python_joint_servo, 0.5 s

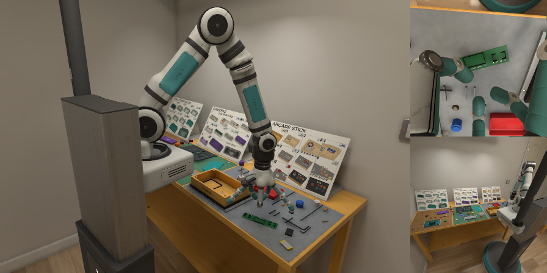R joints 39 30 128 -1 21 -71, 368 -253 931, 0 -1 -100, 85 53 0, 33, tips 0 -25 133, 113 -37 129, 15 20 132, -14 20 132, -113 -36 129. Torso joints 793. Base. Camera -368 -661 1465, 69 65 -31, 69 -72 1
arm.servo_j([0.687, 0.529, 2.236, -0.011, 0.371, -1.237])
arm.gripper.move(0.033)
arm.move_thumb(0.000, -0.025, 0.133)
arm.move_index(0.113, -0.037, 0.129)
arm.move_middle(0.015, 0.020, 0.132)
arm.move_ring(-0.014, 0.020, 0.132)
arm.move_little(-0.113, -0.036, 0.129)
torso.move(0.793)
base.move(0.000, 0.000, 0.000)

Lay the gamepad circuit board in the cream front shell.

arm.servo_j([0.692, 0.589, 2.221, -0.018, 0.331, -0.898])
arm.move_thumb(0.000, -0.025, 0.132)
arm.move_index(0.112, -0.036, 0.130)
arm.move_middle(0.014, 0.020, 0.132)
arm.move_little(-0.112, -0.037, 0.130)
